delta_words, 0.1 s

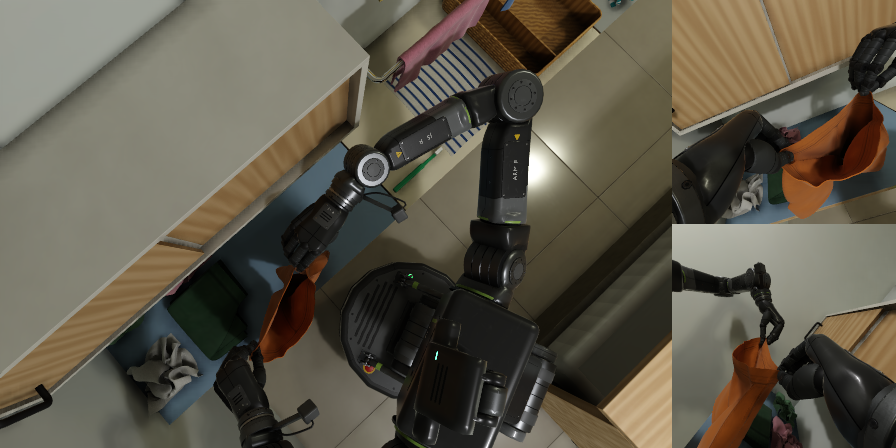R -61 853 30, -42 74 -52, -46 -67 -58, 0, tips 16 49 120, 18 59 126, 4 50 123, -13 50 122, -28 52 109. L -156 863 -137, 3 92 39, 71 25 -66, 0, tips 16 -42 125, 21 -53 126, 4 -46 125, -12 -47 122, -28 -49 110. Base. Camera 1179, 0 99 12, 100 0 0

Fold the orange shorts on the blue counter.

R right 2 up 2 tipaway 1 ccw 1 tipright 1t503518491i501480492m501498499r500500500l500501500 L right 3 up 12 near 14 tipnear 2 ccw 2 tipleft 2t504468483i498521491m501509495r500500500l500500500 B500500500
